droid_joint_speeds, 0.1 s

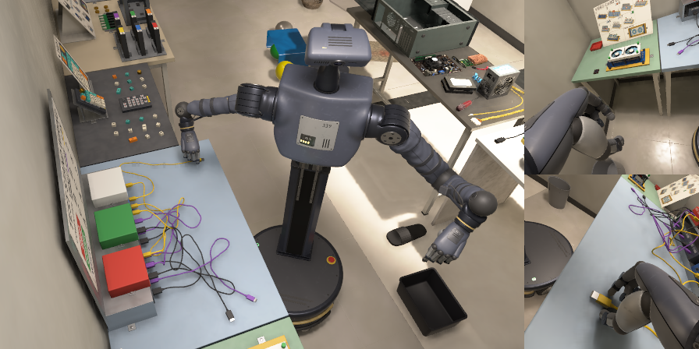R joints -52 5 73 79 86 -91 -114, -91 -496 17, -3 6 -100, 90 44 -1, 15, tips 15 26 124, 15 68 126, 6 44 74, -10 40 66, -21 39 60. L joints -11 45 40 121 81 -97 -14, 366 400 292, -8 -18 -98, -90 43 0, 16, tips 15 -25 124, 15 -70 125, 6 -43 74, -10 -40 66, -21 -39 60. Torso joints 819. Base. Camera 1197 -2 1423, -67 -10 -74, -21 98 5

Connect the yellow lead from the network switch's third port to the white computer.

[0.02, 0.04, -0.01, -0.07, -0.01, 0.01, -0.03, 0.85, 0.000, 0.000, 0.000, 0.000, 0.000, 0.000, 0.000, 0.000, 0.000, 0.000, 0.000, 0.000, 0.000, 0.000, 0.000, 0.00, 0.00, -0.01, 0.03, 0.00, 0.00, 0.03, 0.83, 0.000, 0.000, 0.000, 0.000, 0.000, 0.000, 0.000, 0.000, 0.000, 0.000, 0.000, 0.000, 0.000, 0.000, 0.000, 0.000, 0.000, 0.000, 0.00]
